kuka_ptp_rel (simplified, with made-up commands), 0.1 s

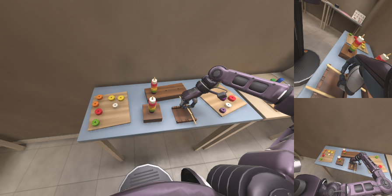R joints 99 81 -106 109 121 -69 -53, 368 -276 935, -18 -3 -98, 23 97 -7, 0, tips 15 31 90, 17 44 92, 5 38 53, -8 34 48, -18 35 43. Torso joints 635. Base. Camera 126 -19 1352, 64 -13 -76, -20 -98 0

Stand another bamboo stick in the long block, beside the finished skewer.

PTP_REL {A1 -0.47, A2 -1.02, A3 0.31, A4 -3.05, A5 3.41, A6 -0.82, A7 0.47}
